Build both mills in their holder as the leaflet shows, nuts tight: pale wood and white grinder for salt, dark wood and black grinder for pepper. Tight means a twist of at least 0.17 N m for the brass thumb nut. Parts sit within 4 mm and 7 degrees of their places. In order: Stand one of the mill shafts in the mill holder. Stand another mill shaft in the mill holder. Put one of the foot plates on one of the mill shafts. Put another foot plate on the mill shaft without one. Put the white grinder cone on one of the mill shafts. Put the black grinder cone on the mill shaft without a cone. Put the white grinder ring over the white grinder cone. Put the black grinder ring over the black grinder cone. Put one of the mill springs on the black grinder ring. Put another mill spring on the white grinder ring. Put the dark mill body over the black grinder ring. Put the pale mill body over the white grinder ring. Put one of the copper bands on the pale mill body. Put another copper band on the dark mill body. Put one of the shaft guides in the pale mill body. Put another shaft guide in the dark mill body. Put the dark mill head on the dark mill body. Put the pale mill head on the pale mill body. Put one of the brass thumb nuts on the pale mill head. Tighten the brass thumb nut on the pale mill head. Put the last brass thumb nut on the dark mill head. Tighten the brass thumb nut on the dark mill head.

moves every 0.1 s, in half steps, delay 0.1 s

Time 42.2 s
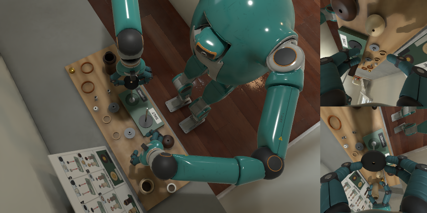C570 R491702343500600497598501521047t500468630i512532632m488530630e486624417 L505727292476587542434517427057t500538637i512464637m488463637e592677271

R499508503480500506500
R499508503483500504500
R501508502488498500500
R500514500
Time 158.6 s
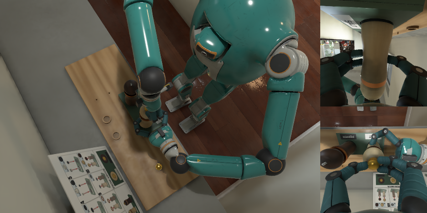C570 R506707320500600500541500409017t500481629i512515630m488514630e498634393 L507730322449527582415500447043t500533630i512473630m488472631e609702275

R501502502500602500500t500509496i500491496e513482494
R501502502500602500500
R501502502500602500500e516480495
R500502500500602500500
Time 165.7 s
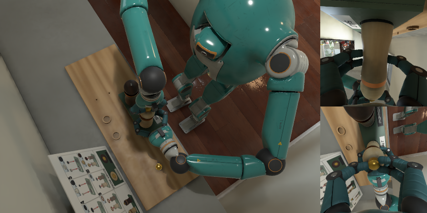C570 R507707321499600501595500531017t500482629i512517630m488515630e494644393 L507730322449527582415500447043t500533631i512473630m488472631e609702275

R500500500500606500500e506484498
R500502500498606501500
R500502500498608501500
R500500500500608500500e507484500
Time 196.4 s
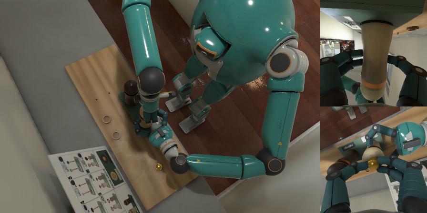C570 R506708320500600500516500401016t500481629i512516630m488513631e496638393 L507730322449527582415501447042t500533631i512474630m488473631e609702275

R501502502501556502500e508488497
R500502500501542502500
R500502500502528499500
R500502500502522499500
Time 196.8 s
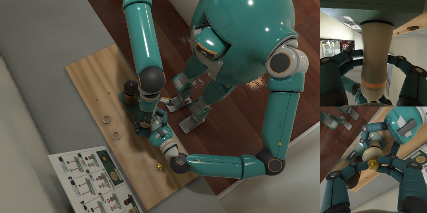C570 R506708321499600500479500402016t500481629i512516630m488513631e497637393 L507730322449527582415501447042t500533631i512474630m488473630e609702275

R501502502500522500500
R501502502500520500500
R500502500502520499500
R500502500502520499500
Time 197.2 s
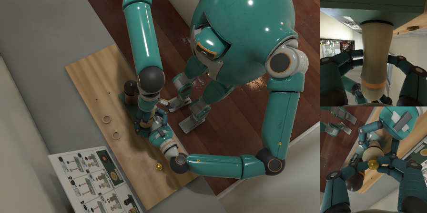C570 R506708321500600500466500406016t500481629i512515630m488514631e496636394 L507730322449527582415501447042t500533631i512474630m488473630e609702275

R501502502501520502500
R500500500500500500500 L500500500500500500500
hold
hold
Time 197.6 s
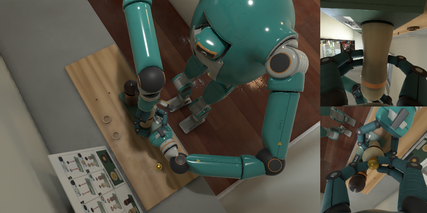C570 R506708321500600500461500408016t500481630i512515630m488513631e497636394 L507730322450527582415501448042t500533631i512474630m488473630e609702275

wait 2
R500500500500502500500
R500500500500516500500
R500500500502530499500
R500500500502538499500
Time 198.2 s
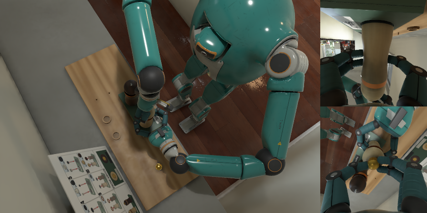C570 R506708321500600500451500413016t500481630i512515630m488514631e497636394 L507730322450527582415501448042t500533631i512474630m488473630e609702275

R500500500500540500500m500485490 Lt500486494i500508498m500509498
R500500500500526500500
hold
hold
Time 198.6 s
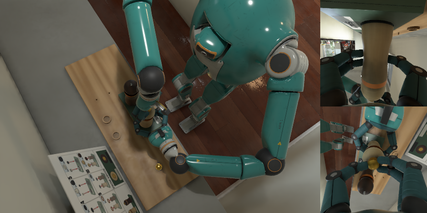C570 R506708321500600500436500423016t500481630i512515630m488514631e497635394 L507730322450527582415501448042t500533631i512474630m488473630e609702275

R500498500t500512493i500490494m500488492 L500498500t500490496i500506499m500507499
R500496500t500504498i500496498m500496498 L500496500t500496499i500502500m500503500
Rt500499500i500501500m500501500 Lt500501501i500499500m500499500
R500494500t500498500i500502500m500502500 Lt500502503i500498500m500498500
R501480502500496500500t500496500i500503500m500503500e506486501 Lt500503505i500497500m500497500
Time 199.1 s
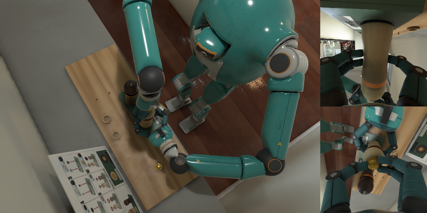C570 R506708321500600500436500423018t500480630i512516631m488515631e497635394 L507730322450527582415501448045t500535632i512473630m488472631e609702275

R501466502500488500500t500496500i500504500m500504500e508480502 L501498497t500503506i500496500m500496501
R500460500502476499500t500489500i500512500m500514500 L511498483t500509512i500491511m500491511
R499462498502464499500t500486504i500519507m500521506 L520496468499500498500t500505507m500493510
R500476500500442500500t500484511i500519512m500520511 L526492459491498494500t500501502i500495508
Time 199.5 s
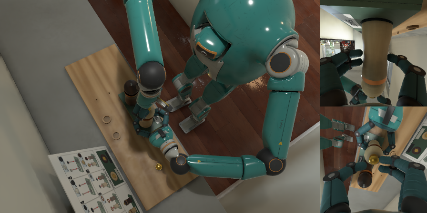C570 R506700321500600500447500415034t500473630i512524631m488523632e498632394 L508729320450527582415501447060t500542642i512466636m488464637e611700275

R500490500500422500500 L527488456483496489500t500501499i500495504m500496503
R500500500500414500500i500507505m500506505e494510499 L523490459476496485500t500502499m500497502
R500502500500412500500m500502502 L520492458471496481500t500500498
R500500500501412502500 L519496456468496480500
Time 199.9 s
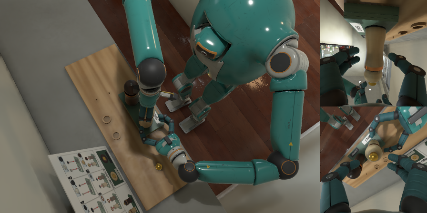C570 R506698321500600500494500400064t500459640i512540642m488540642e497634394 L513728312450540577416501445066t500544643i512460642m488460642e615692271

R500500500501412502500e496512501 L518498457467494479500
R500502500500410500500 L516504459469494477500
R500500500500412500500t500499500 L513508458469494477500
R498502501500422500500e496508501 L512512459469496477500
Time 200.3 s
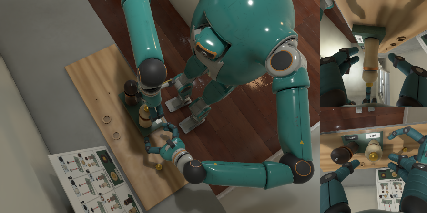C570 R506698321500600500558501418065t500459641i512541642m488541643e496636394 L517728302456564562419500442066t500542641i512459643m488459642e616679268

R500498500500436500500 L509512458469496477500
R497480502500462500500 L507516460470494476500
R492460505502486499500 L505520461470494476500
R478434517 L504522462470496476500
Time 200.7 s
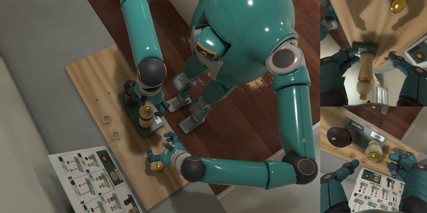C570 R506696321500600501588500453066t500458641i512541642m488541643e495637395 L520731292466583544421501438066t500542641i512459643m488459642e613671267

R466424532e492460532 L502524463470494476500
R460446552e475466550 L500524464470494476500
R462480566498502501500e460482567 L501526466470496476500
R473512561491502504500 L499528465469496475500
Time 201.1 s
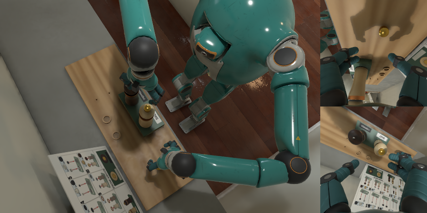C570 R499683328500600501589500454066t500458641i512541642m488541643e492631401 L521737283481595523424500435066t500542641i512459643m488459642e605669268

R488534551482504509500 L499526465470494476500
R497546540475506514500 L500524474478494481500
R502540532470508517500 L499514484485496488500
R506538527469508518500 L500508493493500493500
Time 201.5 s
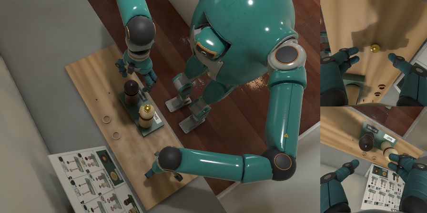C570 R495689339493599488587500451066t500458641i512541642m488541643e483631418 L521742275497600503426500432066t500542641i512459643m488459642e595669270

R506542524469508518500 L501502497
R508542523470506520500e488500544
R508542523470506520500
R509544521470508520500
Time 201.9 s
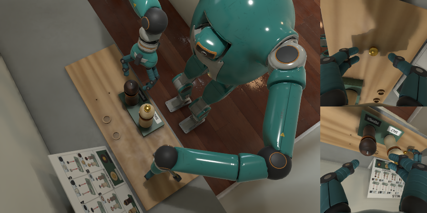C570 R496698345476590464584501446066t500458641i512541642m488541643e478632432 L521744274501600500426500432066t500542641i512459643m488459642e593669270

R508544519470508520500
R508544519471506521500
R508544516469506522500
R509544513469508522500
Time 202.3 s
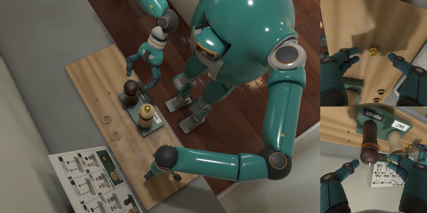C570 R498707348462577449581501442066t500458641i512541642m488541643e475637433 L521743274500600500426500432066t500542641i512459643m488459642e593669270

R509546513469508522500
R508546512470508524500
R507546510470508524500
R508546509471508526500
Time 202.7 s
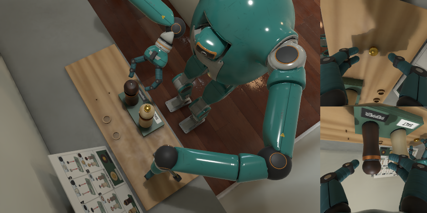C570 R499716351448557436578501437066t500458641i512541642m488541643e473653427 L521743274500600500426500432066t500542641i512459643m488459642e593669270

R506546506471506526500
R497540495475506521500e516570466
R486530483480504518500e514544474
R473520470489502509500e507518488
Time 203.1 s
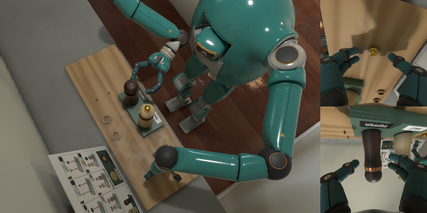C570 R500725352437533430574501433066t500458641i512541642m488541643e475672419 L521743274500600500426500432066t500542641i512459643m488459642e593669270

R462512460e499496498
R462508460e498488501
R469504468
R484502482500500500500
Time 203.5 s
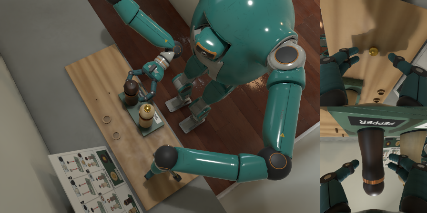C570 R493729344435527429573500432066t500458641i512541642m488541643e476673417 L521743274500600500426500432066t500542641i512459643m488459642e593669270

R494502494
hold
hold
hold
Rt500504495i500495493m500495493 L499502498t500495495i500509489m500509489
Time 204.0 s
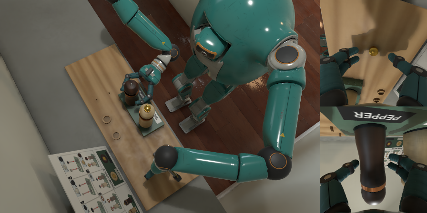C570 R490729342434527429573500432066t500458641i512541642m488541643e476673417 L521743274500600500426500432066t500542641i512459643m488459642e593669270

Rt500505493 L499504498t500489489i500512488m500512488
Ri500495493m500496493 L500508500t500489489i500511490m500511490
Rt500502496i500495493m500496493 L500510500498500501500t500493493i500510496m500510496
Ri500495495m500496494 L500514500t500497497i500506499m500506499
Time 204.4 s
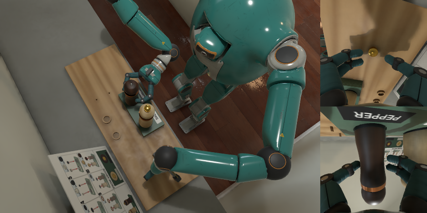C570 R490729342435527429573500432055t500463635i512535635m488535635e476673417 L521745274500600500426500432042t500531631i512471631m488471631e593670270

Rt500501499i500495497m500495496 L500516500t500497499i500505500m500505500
Rt500502498i500496499m500495499 L500518500t500495500i500503500m500503500
Rt500503496i500495500m500495500 L500516500i500500499m500499500
Rt500501500i500495500m500499500 L502514499t500495499i500501499m500501499
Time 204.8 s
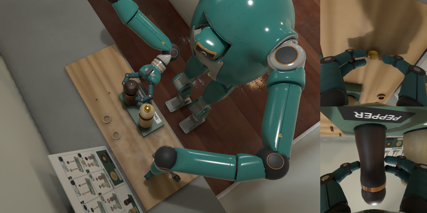C570 R490729342435527429573500432048t500464632i512529631m488530631e476673417 L521748274500600499426499432032t500526629i512477631m488477631e593671270

Ri500499500 L500512500t500498500i500501500m500501500
Rt500504501i500498499m500497499 L500510500t500500499i500502500m500502500
Rt500508499i500497498m500495498 L500508500t500498499i500504499m500504499
Rt500509498i500495498m500494498 L500506500t500499500i500501500m500501500
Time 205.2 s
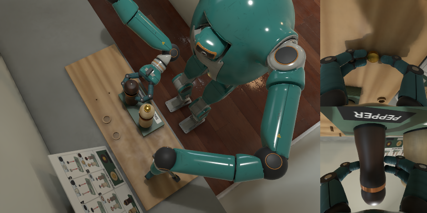C570 R490729342434527429573500432046t500465633i512528631m488529631e476673417 L521751274500600499426499432028t500524629i512478630m488478630e593673270

Rm500494498 Lt500497499i500502499m500502499
Rt500508496i500494498m500493498 Lt500500501i500499501m500499501
L500500500
hold
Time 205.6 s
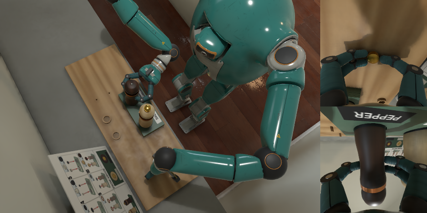C570 R490729342434527429573501432045t500467632i512528630m488529630e476673417 L521751274500600499426499432025t500522628i512480630m488479630e593673270

hold
hold
Lt500495500i500505500m500505500
hold
Li500505500m500505500
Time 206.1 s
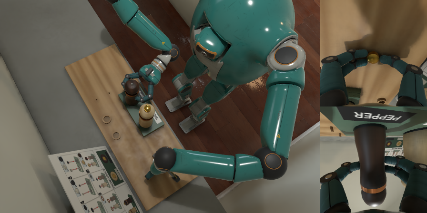C570 R490729342435527429573500432044t500467631i512528630m488528630e476673417 L521751274500600499426499432020t500519629i512482631m488482631e593673270

Lt500502500i500505500m500505500
Lt500501500i500501500m500501500
Lt500499499i500501499m500502499
Lt500495498i500502498m500502498
Lt500495497m500503498
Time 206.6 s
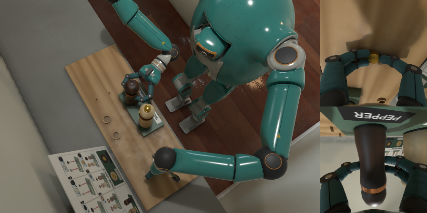C570 R490729342435527429573500432044t500467631i512528630m488528630e476673417 L521751274500600499426499432018t500519629i512484630m488484631e593673270

Lt500494498i500504499m500504498
hold
Lm500505498
Li500504498
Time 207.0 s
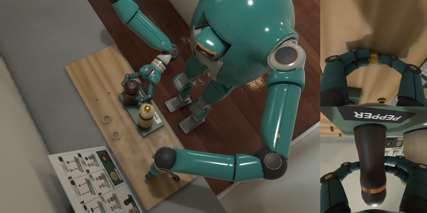C570 R490729342435527429573500432044t500467631i512528630m488528630e476673417 L521751274500600499426499432016t500518629i512484631m488484631e593673270

hold
L500496500
L500486500
L501468504
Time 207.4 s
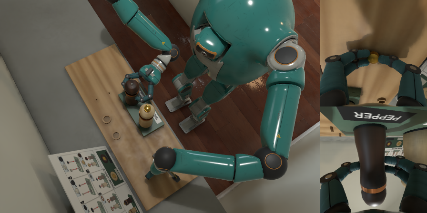C570 R490729342435527429573500432044t500467631i512528630m488528630e476673417 L521750274500600499426499432016t500518629i512484631m488484631e593673270

L502452513
L503436527
L503422541
L502412554
